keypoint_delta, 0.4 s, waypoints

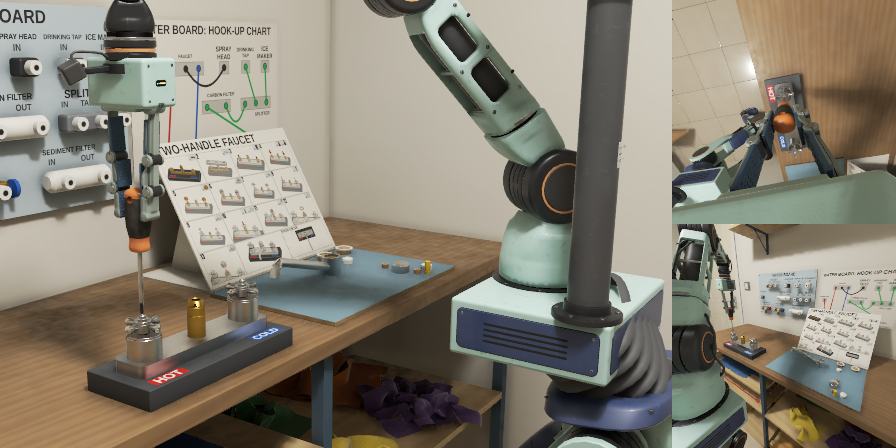R -255 207 1074, 0 100 0, -87 0 50, 31. Base. Camera 467, 0 21 98, 100 -1 0

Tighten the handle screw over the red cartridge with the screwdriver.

R500499499476499533527500469 B500500500
